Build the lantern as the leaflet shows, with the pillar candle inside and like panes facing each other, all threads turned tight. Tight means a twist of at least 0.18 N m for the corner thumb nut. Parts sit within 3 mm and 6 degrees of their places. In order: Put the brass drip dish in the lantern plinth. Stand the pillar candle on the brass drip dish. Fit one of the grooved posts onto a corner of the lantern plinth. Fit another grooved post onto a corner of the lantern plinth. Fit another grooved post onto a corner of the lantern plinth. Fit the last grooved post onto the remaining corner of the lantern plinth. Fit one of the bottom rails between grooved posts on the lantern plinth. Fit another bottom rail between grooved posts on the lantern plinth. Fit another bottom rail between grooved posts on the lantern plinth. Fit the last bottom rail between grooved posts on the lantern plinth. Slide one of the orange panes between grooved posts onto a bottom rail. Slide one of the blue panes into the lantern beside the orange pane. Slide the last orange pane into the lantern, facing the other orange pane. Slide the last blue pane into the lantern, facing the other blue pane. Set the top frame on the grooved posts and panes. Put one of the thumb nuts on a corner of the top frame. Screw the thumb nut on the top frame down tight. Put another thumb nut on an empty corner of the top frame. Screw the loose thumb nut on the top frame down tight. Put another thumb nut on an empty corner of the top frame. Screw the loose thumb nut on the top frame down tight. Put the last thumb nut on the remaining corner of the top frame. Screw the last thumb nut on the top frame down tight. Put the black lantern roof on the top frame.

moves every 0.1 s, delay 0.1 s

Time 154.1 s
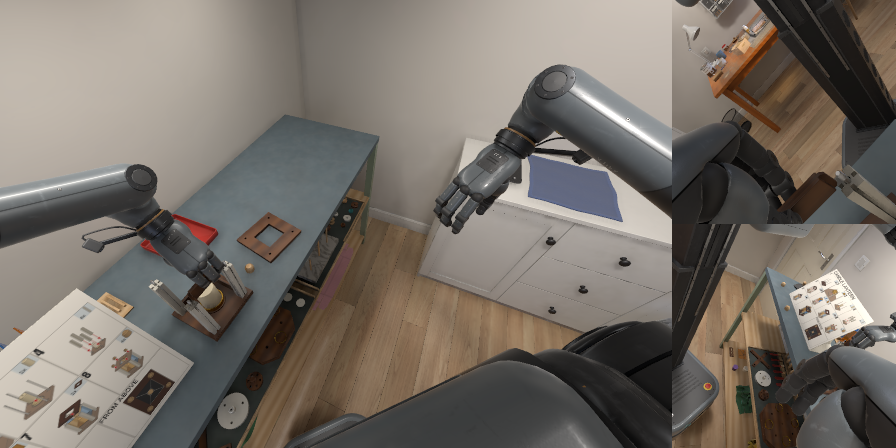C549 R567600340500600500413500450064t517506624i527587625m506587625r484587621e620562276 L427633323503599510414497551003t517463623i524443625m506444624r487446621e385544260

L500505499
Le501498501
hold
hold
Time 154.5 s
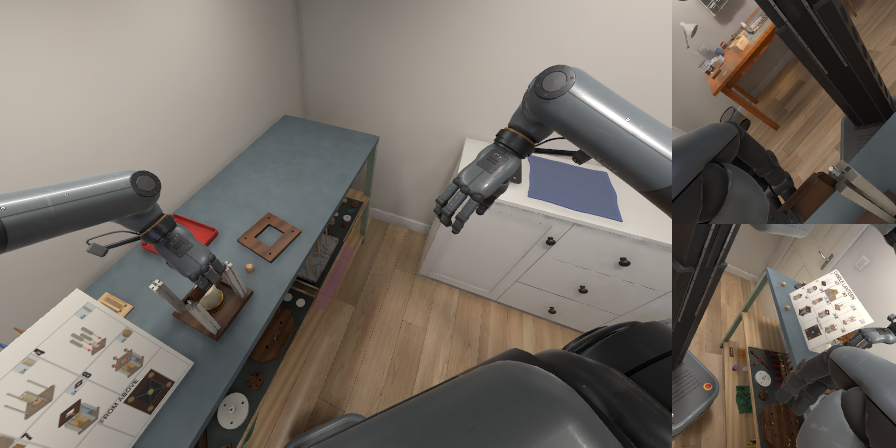C549 R567600340500600500413500450064t517506624i527587625m506587625r484587621e620562276 L427634323503599511414497551003t517463623i524443625m506444624r487446621e386544261

hold
L500508500t503476490i499516493m500507497
L500517500t502479492i499514494m500506497
L500526500t502482493i499513495m500505498
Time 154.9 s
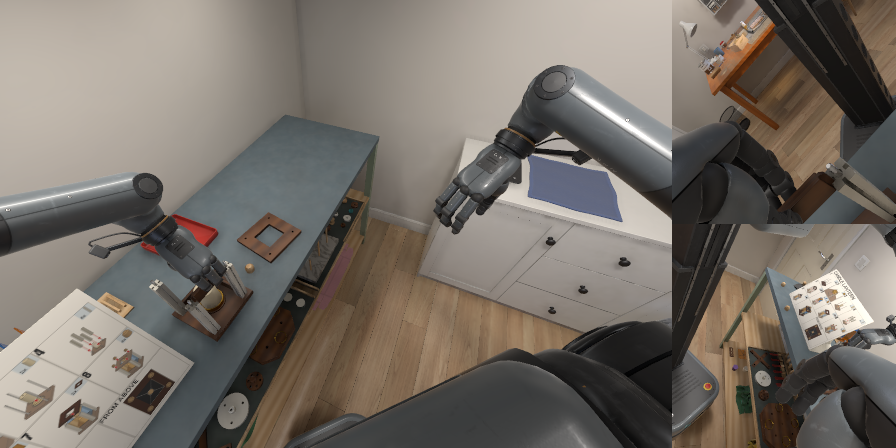C549 R567600340500600500413500450064t517506624i527587625m506587625r484587621e620562276 L427638324503599510414497551003t517463623i524442625m506444624r487446621e386546262

L500532500t502484494r500503499e506517508
L501534500t502485495i499512495m500504498e507516509
L500532500t501486495i499511495
L501527499501500503500t501487496i499511496
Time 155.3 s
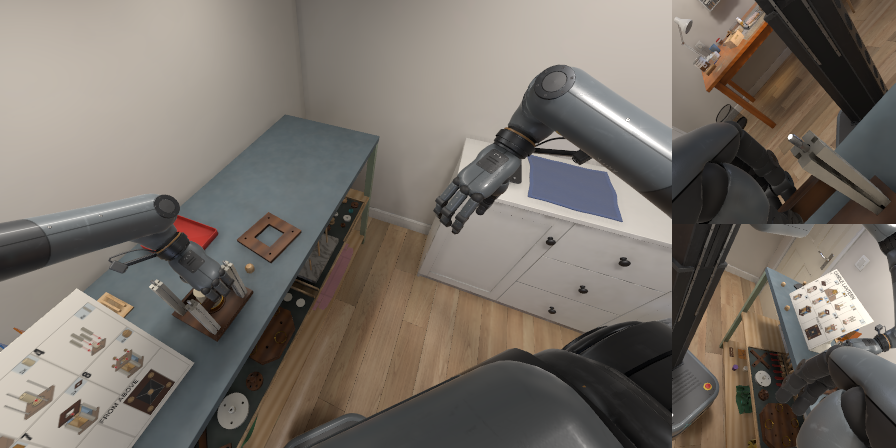C549 R567601340500600500413500450064t517506624i527587625m506587625r484587621e620562276 L427653323503599510414497551004t517464623i524443624m506444624r487446621e389554265

L501520499503500505500i499510496
L501513499504500507500
L502509499503500508500
L502507500504500508500t501487496m500503499
